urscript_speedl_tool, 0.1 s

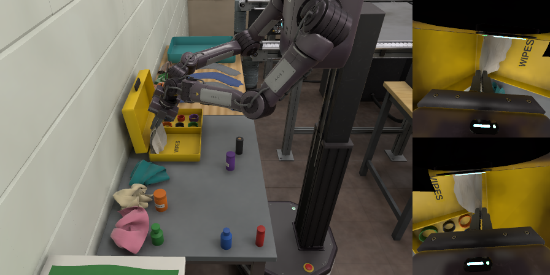R -222 761 1234, -47 88 1, -88 -47 2, 4. L -227 761 1132, -48 88 1, 88 48 -3, 4. Base. Camera 905, -1 59 81, 100 2 0

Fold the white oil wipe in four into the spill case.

speedl(in_tool([-0.003, -0.043, 0.003, 0.14, -0.02, -0.01]), a=5) # right
rq_move(243) # right
speedl(in_tool([0.005, 0.042, 0.006, -0.16, -0.02, 0.01]), a=5) # left
rq_move(254) # left
set_base([0.000, 0.000, 0.00])
